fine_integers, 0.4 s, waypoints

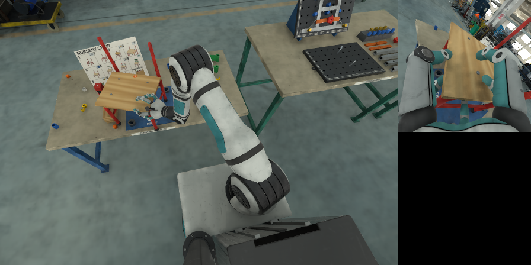R 634 360 269, 58 79 -20, 74 -62 -28, 97, tips 0 -51 146, 46 -15 146, 28 39 146, -42 57 147, -46 -15 146. Base. Head -12 62. Camera 6 175 1033, 46 -10 -88, -21 -98 0
63406,36022,26870,-18923,-6330,-13317,9735,0,-5103,14636,4585,-1485,14622,2838,3901,14624,-4154,5728,14691,-4569,-1469,14631,0,0,0,-2104,10817

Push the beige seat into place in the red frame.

63491,35993,26509,-18928,-6330,-13314,3129,0,-2597,13931,1441,-426,13537,889,1143,13541,-1648,2197,14127,-1431,-407,13545,-7,-9,1,-2084,10816
